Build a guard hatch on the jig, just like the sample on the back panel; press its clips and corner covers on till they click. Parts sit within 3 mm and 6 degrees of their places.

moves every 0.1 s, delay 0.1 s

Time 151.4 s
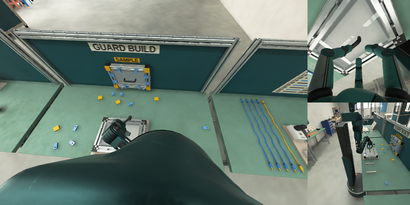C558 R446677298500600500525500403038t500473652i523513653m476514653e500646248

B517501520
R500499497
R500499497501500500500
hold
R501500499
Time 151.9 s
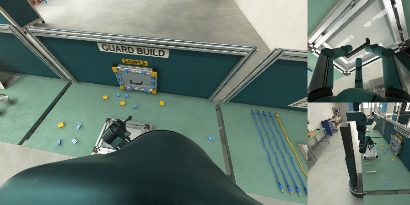C558 R446677298500600500525500403038t500473652i523513653m476514653e500646247

hold
hold
hold
hold
hold
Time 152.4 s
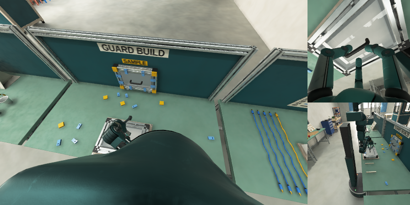C558 R447677298500600500525500403038t500473652i523513653m476514653e500646246

hold
R505500506500503500500
R512499513500506500500
R525499524500512500500
R537499533500518500500
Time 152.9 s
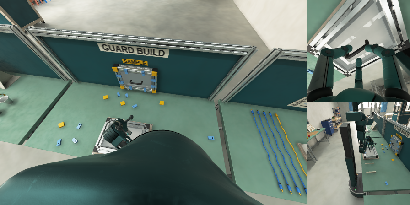C558 R450676302500600500519500402038t500473652i523513653m476514653e500646247

R548499538500522500500
R555500538500523500500
R559500535501523499500
R561500532501522499500
R563499528501522499500
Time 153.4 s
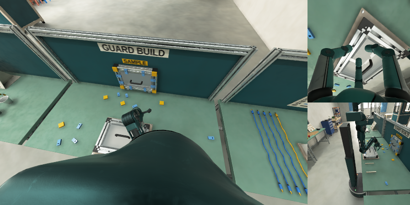C558 R478676321499600500479500402038t500473652i523513653m476514653e500646250

R565499523500521499500
R567500518500521499500
R568500515501520499500
R569500511501520498500
R569500506500520498500
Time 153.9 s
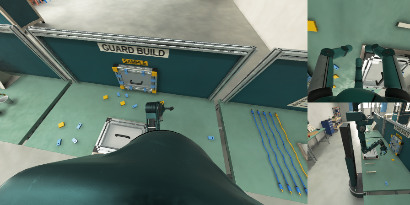C558 R513676332499600500444500417038t500473652i523513653m476514653e503645258

R569500502500520499500
R569501498500519499500
R568502494500519499500
R568502489500519499500
R567503485500518499500
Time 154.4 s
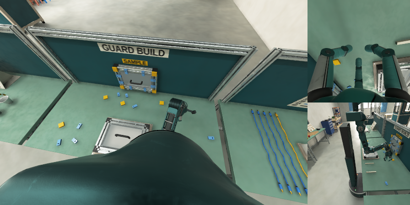C558 R549677331499600500418499443038t500473652i523513653m476514653e512643265

R567504481500518498500
R565506478500518498500
R563507474500518499500
R562509470500518499500
R560512467500518499500
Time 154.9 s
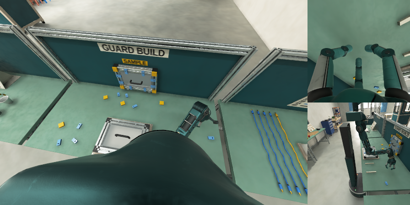C558 R584680319499600500404499473038t500473652i523513653m476514653e526640268

R556516464500517499500
R552521463500517499500
R544528466499515499500
R534532471499511499500
R519527482500506499500
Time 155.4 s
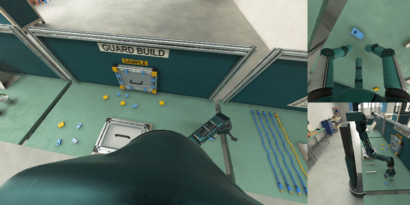C558 R611691301499600500400499502038t500472652i523513653m476514653e539635267

R507519493500503499500
R501510499
hold
hold
hold
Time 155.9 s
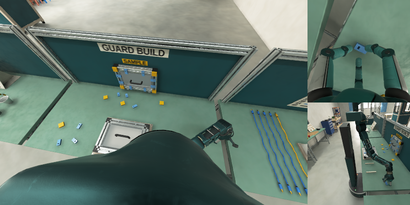C558 R615698298500600500400500506038t500472652i523513653m476514653e540634266

R500509501
R500517501500500499500
R499518500
R499514500
R499508500
